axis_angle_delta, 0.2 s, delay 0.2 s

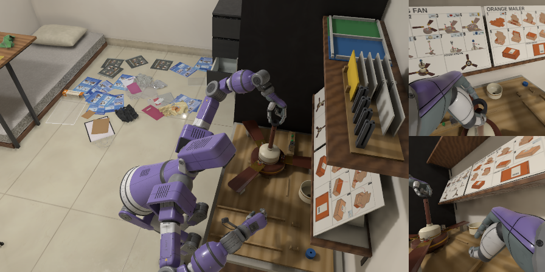R 494 -144 930, 3 82 -57, 85 28 44, 11, tips 15 28 124, 15 65 125, 7 44 74, -10 40 66. L 518 264 1115, 0 -49 -87, -100 1 0, 21, tips 15 -22 124, 15 -70 125, 7 -45 63, -10 -42 56. Base. Camera 454 -946 2181, -17 69 -71, 97 23 -1

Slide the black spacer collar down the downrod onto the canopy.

right position: 0.0 0.0 0.0; gripper: 1.1; thumb: 0.0 0.0 0.0; index: 0.0 0.0 0.0; middle: 0.0 0.0 0.0; ring: 0.0 0.0 -0.1
left position: -0.1 -0.6 -0.6; rotation: 1.00 -0.02 0.00 14.5; gripper: 0.6; thumb: 0.1 -1.0 -0.2; index: 0.1 0.9 -0.2; middle: 0.0 0.0 0.0; ring: 0.0 0.0 0.0
base: 0.0 0.0 0.0
